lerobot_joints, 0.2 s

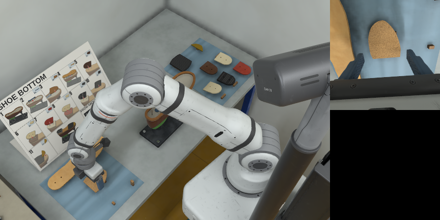R joints -43 47 105 0 28 126, 442 358 50, 0 0 -100, -99 -13 0, 84. Torso joints 531. Base. Camera -173 576 1272, 44 -40 -80, -67 -74 1
{"j1.pos": -43.2, "j2.pos": 47.2, "j3.pos": 105.1, "j4.pos": -0.4, "j5.pos": 27.9, "j6.pos": 126.3, "grip.pos": 76, "t1.pos": 531.4, "forward.pos": 0.0, "left.pos": 0.0, "turn_left.pos": 0.0}

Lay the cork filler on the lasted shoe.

{"j1.pos": -43.1, "j2.pos": 48.6, "j3.pos": 104.9, "j4.pos": -0.4, "j5.pos": 26.7, "j6.pos": 126.2, "grip.pos": 74, "t1.pos": 531.4, "forward.pos": 0.0, "left.pos": 0.0, "turn_left.pos": 0.0}
